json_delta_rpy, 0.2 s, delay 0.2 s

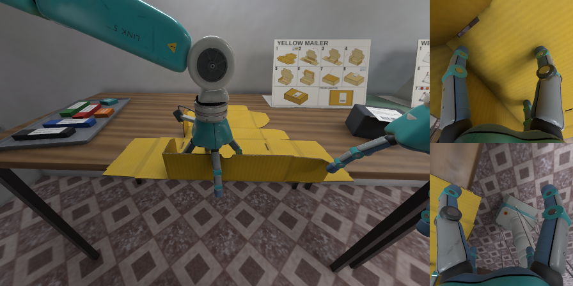R 341 -280 840, 0 0 -100, -95 32 0, 126, tips 0 -81 118, 82 0 118, 0 81 118, -81 0 118. L 419 18 792, 0 0 -100, 98 22 0, 126, tips 0 73 123, 73 0 123, 0 -72 123, -73 0 123. Base. Head 2 34. Camera 163 3 1031, 83 3 -56, 3 -100 0

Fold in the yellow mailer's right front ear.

{"right": {"position": {"x": 31.1, "y": 3.7, "z": -6.5}, "rotation": {"roll": 0.0, "pitch": 0.0, "yaw": 3.3}}, "left": {"grip": 0.94}}
